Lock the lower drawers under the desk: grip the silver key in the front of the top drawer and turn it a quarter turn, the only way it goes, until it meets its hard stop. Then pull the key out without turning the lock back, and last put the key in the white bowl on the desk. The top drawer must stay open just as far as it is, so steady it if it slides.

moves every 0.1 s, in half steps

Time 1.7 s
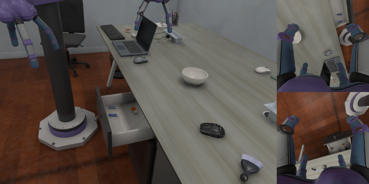C533 R403568410500600500576500565195t500390679i609500679m500609679r391500679 L521564506500600500424500435196t500610679i610500679m500390679r390500679

Rt500501500i499500500m500499500r501500500
R503508501503498496500t500512500i488500500m500488500r512500500 L495506498497500504500
R506522503506498490500 L485516494494502510500
R509540504510496481500t500511500i489500500m500489500r511500500 L476530490490504519500
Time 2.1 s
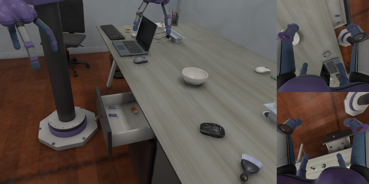C533 R404570410503600502576496565180t500400679i600500679m500600679r400500679 L519565505497600498423496436196t500610679i610500679m500390679r390500679

R515556506513494474500t500506499i490500499m500490499r510500499 L465540487484504525500
R517564506514492472500t500505500i489500500m500489500r511500500 L461546487482504529500
R518568508513492470500t500505500i489500500m500489500r511500500 L459548488481504531500
R519568510513494470500t500506500i488500500m500488500r512500500 L459546488481504531500
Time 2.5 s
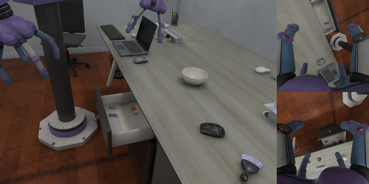C533 R408584412525596514568473568158t500408679i586500679m500586679r414500679 L510575502475596485425471441196t500610679i610500679m500390679r390500679

R521570509512494468500t500508500i489500500m500489500r511500500 L455546489481504531500
R522570511510494469500t500508500i489500500m500489500r511500500 L456546490481504531500
R522572511510494469500t500509500i488500500m500488500r512500500 L456546490480504530500
R523572512509496467500t500509500i488500500m500488500r512500500 L454546491480502530500
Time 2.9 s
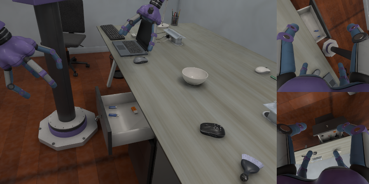C533 R412597415541588522559456568138t500417679i575500679m500575679r425500679 L501583499457587475431450448196t500610679i610500679m500390679r390500679

R525576516511496466500t500509500i488500500m500488500r512500500 L452546492482502529500
R522578515509498467500t500509500i488500500m500488500r512500500 L451544495480502530500
R525578516509498467500t500509500i488500500m500488500r512500500 L451544495480502530500
R523580517507498468500t500511500i488500500m500488500r512500500 L450546496480502530500
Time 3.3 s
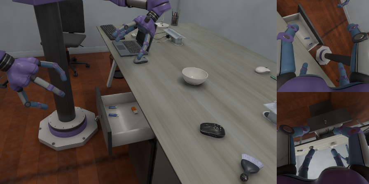C533 R419614419562572530542437565109t500430679i559500679m500559679r441500679 L489593497438569463444428458196t500610679i610500679m500390679r390500679

R525580520507500467500t500512500i488500500m500488500r512500500 L448544497480502530500
R526584522507500467500t500512500i487500500m500487500r513500500 L443544497480500530500
R529586523507502467500t500512500i487500500m500487500r513500500 L444544499480500530500
R531588526505502468500t500512500i487500500m500487500r513500500 L443546500477500529500
